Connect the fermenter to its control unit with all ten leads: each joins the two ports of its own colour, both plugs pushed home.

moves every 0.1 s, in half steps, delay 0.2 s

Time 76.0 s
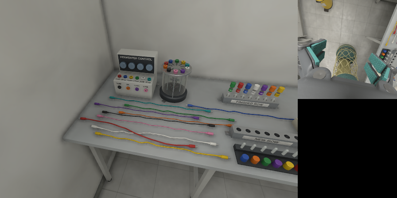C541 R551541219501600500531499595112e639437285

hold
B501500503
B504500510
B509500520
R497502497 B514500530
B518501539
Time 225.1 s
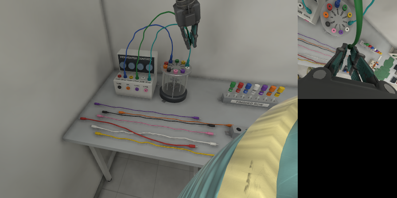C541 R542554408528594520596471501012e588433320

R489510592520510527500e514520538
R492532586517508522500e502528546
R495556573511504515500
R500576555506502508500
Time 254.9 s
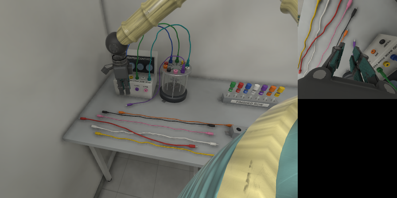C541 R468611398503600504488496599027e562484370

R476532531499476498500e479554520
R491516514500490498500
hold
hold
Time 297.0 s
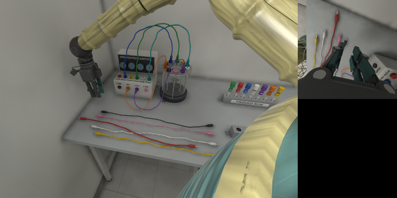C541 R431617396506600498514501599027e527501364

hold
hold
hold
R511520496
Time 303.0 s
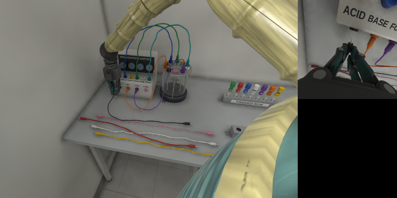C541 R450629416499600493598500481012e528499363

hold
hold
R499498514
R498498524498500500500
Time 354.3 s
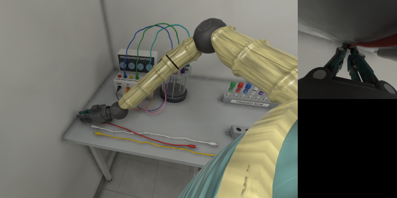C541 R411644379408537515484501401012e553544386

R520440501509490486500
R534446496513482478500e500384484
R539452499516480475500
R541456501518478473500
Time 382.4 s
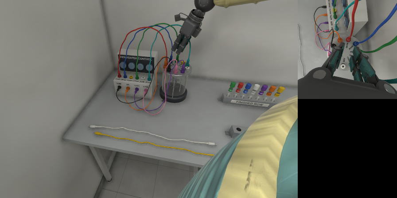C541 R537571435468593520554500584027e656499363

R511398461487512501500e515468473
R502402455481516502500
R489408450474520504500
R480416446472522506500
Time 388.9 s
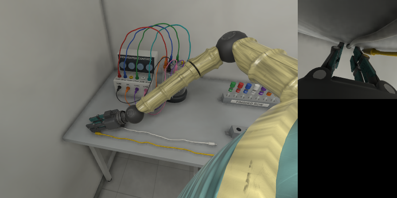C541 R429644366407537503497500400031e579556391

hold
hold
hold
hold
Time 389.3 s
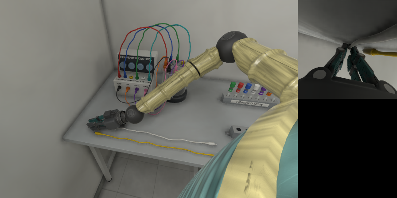C541 R429644366407537503497500400012e579556391

R500476498
R501448496502498499500
R503424488509490498500e498416500
R507412479515482497500e501402496
R508404473520476494500
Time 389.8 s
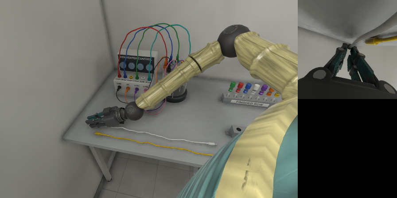C541 R429636366407538502499502400012e579551391

R511402472521472490500
R514408476522472487500
R517414488520472484500
R522426501519474480500
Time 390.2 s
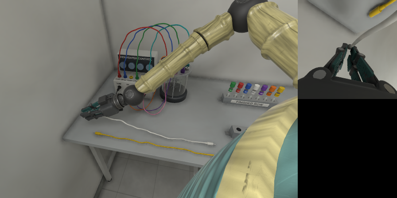C541 R432616360410543491517516403012e579527389

R527434515519474480500
R531440524519476478500
R536444531519476478500
R539448536518476475500e531450481
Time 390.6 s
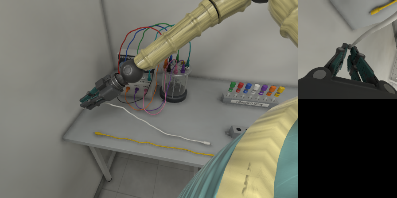C541 R437600361420557482538526411012e583505383

R540452540518478475500e527458482
R543456547520478476500e523460481
R544458551520478476500e517462481
R545460554520478474500e511462480
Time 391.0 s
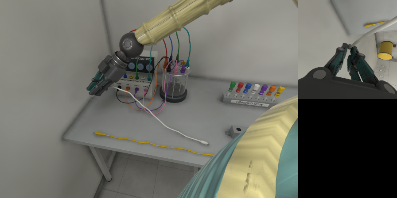C541 R446589369434572479557530424012e589493379

R547462556520480474500e505462479
R547464556520480474500e501462478
R545466555522480474500e495462478
R543468555522484474500e487458475
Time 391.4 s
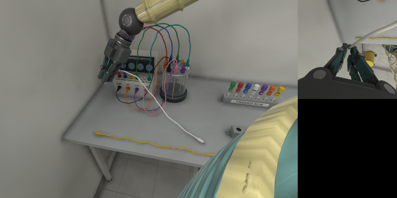C541 R456580380452586481574528439012e593485374

R541470555525486473500e481454469
R539472552525486473500
R540472550527486473500
R540474550528486476500
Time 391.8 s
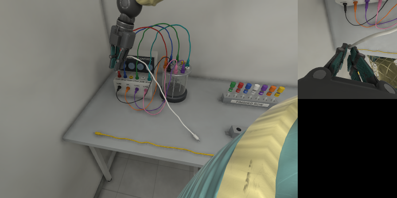C541 R466573392471595492585522453012e591476369

R536476547528486476500e477460468
R536480547528486476500e476466472
R537486552528486476500
R538498556528486478500
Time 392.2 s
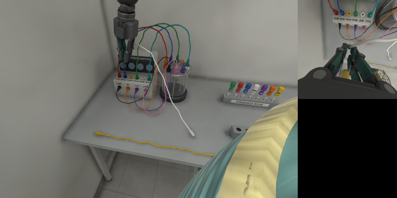C541 R474567402488599509593514466012e587467362

R538510558528486478500
R535536561525488481500e465496492
R529558562522492485500e466512506
R520576554514494491500e467526519
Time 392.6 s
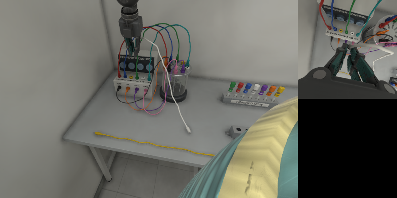C541 R483568415502596528597505478012e582461357

R512586544507496496500e471538528
R508592537e472546534
R506590536e473548535
R505580532e479546530
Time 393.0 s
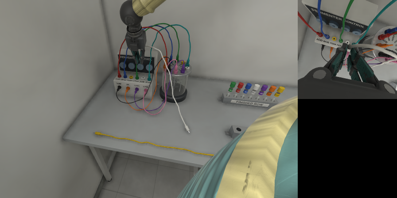C541 R487585426507593536598500482012e575466360

R505566524e484538523
R504536511e491522514
R501510502
hold
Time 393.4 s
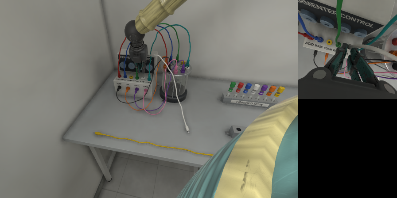C541 R488601432507593537598500482012e571476367

hold
R500520500
R500540500500502498500
R500542500
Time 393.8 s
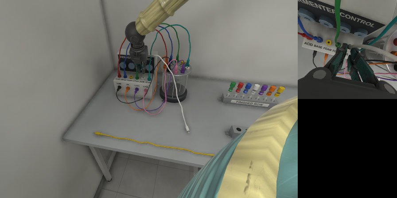C541 R488601432506593537598500482012e570476367

R500532498e491518510
R500526498
R502520499
R500516500
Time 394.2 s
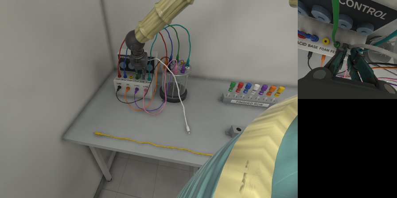C541 R488610432508593537598499481012e567480369

R499514498
R502512500
hold
hold
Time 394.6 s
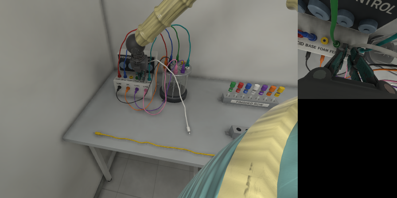C541 R488612432507592538598500481012e565482370

R500504500
R500500500500500500500
R496498501
R494498501
hold
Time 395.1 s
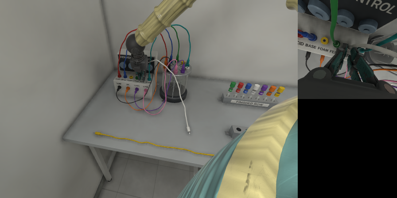C541 R488612432507592538598500481012e565481369

hold
R498510500500500502500
R502522500496500501500
R506534499494498501500
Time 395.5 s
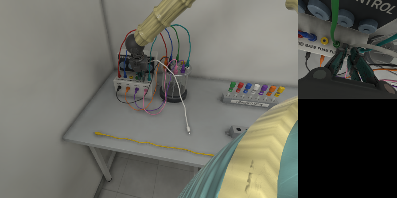C541 R488612432508592537598499481012e564482369

R508540500492500500500e513532522
R508540500490500500500e513534522
R506538499e508528518
Re505522513
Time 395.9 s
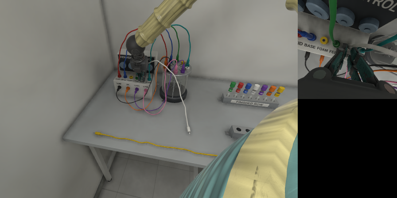C541 R488614432507592538598500481012e565483370

R508530500
R508528500
R504514499496502499500
R500500500500502500500
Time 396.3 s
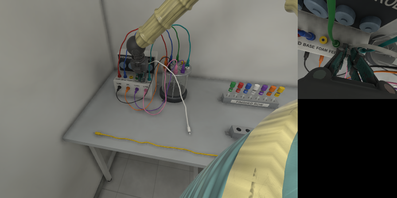C541 R488615432507593537598500481012e565483371

R500496500
hold
hold
R502496500500500500514
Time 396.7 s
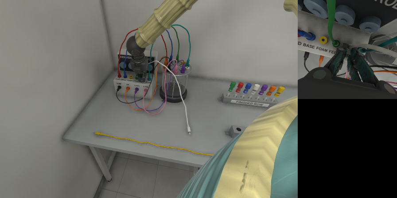C541 R488615432507593537598500481012e565483370

hold
hold
hold
R496492489e503494497
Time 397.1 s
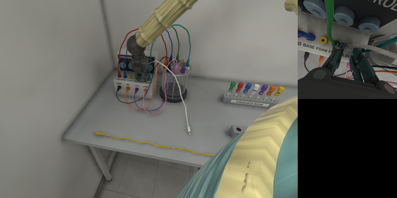C541 R488614432507593536598500481027e565482370

R494474474e505478489
R494448464e509462478
R492422463e515450469
R493410461e522446466
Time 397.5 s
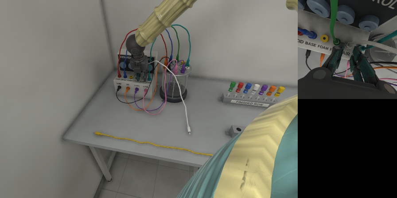C541 R488612430507593536598500481027e566480369

R493402461e525444463
R493402459e529446462
R495402458e533450463
R505406452497500503500e547450464
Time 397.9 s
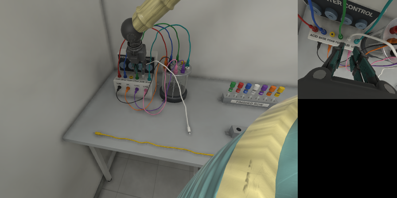C541 R486593421507593537598500481027e570468361

R515410442494500507500e566452464
R530422433491498510500e586458466
R545438428490498516500e604468469
R554452424487498520500e621478475
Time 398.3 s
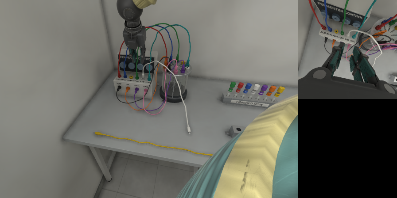C541 R487572410504593535598503481027e581457353

R564464420485498519500e630492479
R568472419483500519500e634504480
R570478420483500519500e633512477
R570478420481500518500e631518475
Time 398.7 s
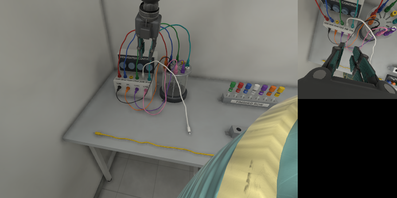C541 R499561393491596528597514483027e606451346

R570480420480502516500e625526474
R573486423481504512500e623536475
R577494425479504512500e622548477
R580510430473504510500e623562483
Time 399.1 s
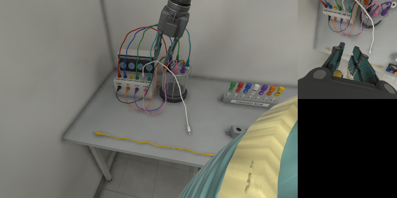C541 R514556376478596516595525480027e634454340

R584528439471504512500e618580488
R581550459469504509500e609592499
R575570478468504507500e590600511
R562584498470504505500e569598520
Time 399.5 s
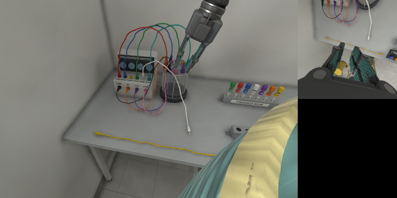C541 R531558360469595500591530472027e661467335

R550592514472504504500
R539596525475502502500
R531596534477502501500e506564538
R526596539478502497500e496558544
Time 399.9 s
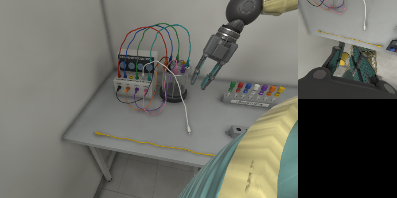C541 R546575359464591480589527463027e676488339

R525596541479500495500e483550547
R523596542481496495500e472544551
R521596542481496494500e465542554
R521596542479496491500e458544556
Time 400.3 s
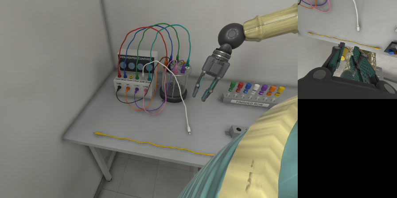C541 R552597367465587465589519458027e676501348

R523594542478494491500e454546557
R522588538479492491500e452548555
R519578533483492492500
R513554524489496493500
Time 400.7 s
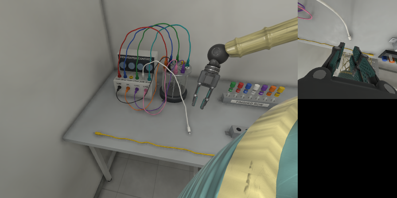C541 R557618377471581449591507460027e667511360

R504522509495498497500
hold
R499498498
hold
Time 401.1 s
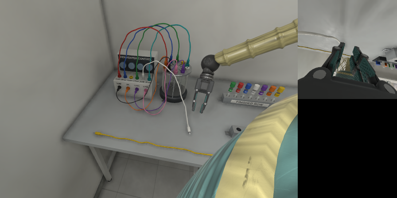C541 R560630382476576439593500463027e660518368

R494504490498502500516
R482510471493502503500
R470516452487502505500
R461522438482502508500e492538515
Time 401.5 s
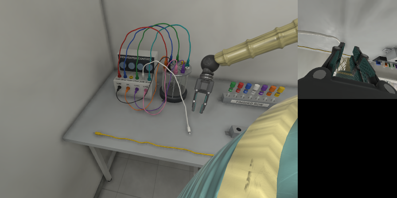C541 R560630381476576439593500463030e659518368

R460526435482504508500e492542515
R467526445484504507500e493538513
R476526460488502506500
R485530474
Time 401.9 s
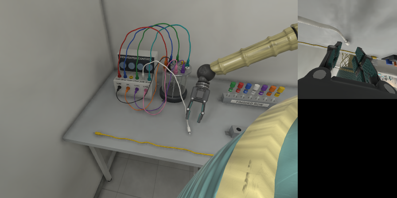C541 R552635369472567431592499461043e657525371

R493524488
R497512495500500502500
hold
hold
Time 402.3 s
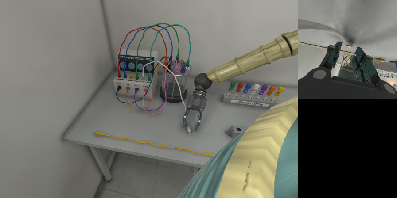C541 R549641363470563428592500461043e654530374

R500498500
hold
R500500500500500500470
hold
hold
